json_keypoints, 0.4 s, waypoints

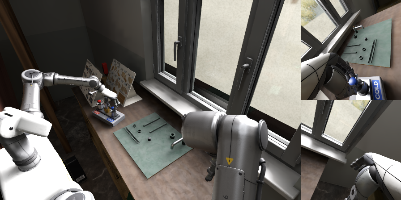R 454 -482 1224, 0 1 -100, 88 -48 0, 104, tips 9 -10 133, 25 112 135, 7 113 135, -11 113 131. L 603 405 911, 0 1 -100, -61 79 1, 18, tips 16 -33 134, 26 -66 135, 7 -67 135, -11 -45 62. Base. Camera 101 -566 1690, 55 61 -57, 71 -70 -5
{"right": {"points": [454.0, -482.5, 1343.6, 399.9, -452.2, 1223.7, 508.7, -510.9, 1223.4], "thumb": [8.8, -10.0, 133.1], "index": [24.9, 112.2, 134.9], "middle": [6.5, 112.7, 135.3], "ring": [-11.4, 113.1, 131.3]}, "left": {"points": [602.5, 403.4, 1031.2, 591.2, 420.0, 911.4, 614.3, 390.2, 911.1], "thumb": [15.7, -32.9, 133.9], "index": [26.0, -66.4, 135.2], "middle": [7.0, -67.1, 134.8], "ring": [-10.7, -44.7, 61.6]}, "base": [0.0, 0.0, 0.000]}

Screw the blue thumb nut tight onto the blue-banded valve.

{"right": {"points": [454.4, -481.7, 1343.9, 400.1, -451.4, 1224.0, 509.0, -510.2, 1223.7]}, "left": {"points": [603.6, 404.3, 1031.7, 605.3, 416.1, 911.8, 602.0, 393.5, 911.7], "thumb": [15.6, -41.1, 131.9], "index": [24.6, -59.5, 133.1], "middle": [6.8, -61.7, 132.7], "ring": [-10.7, -46.2, 60.4]}, "base": [0.0, 0.1, 0.000]}
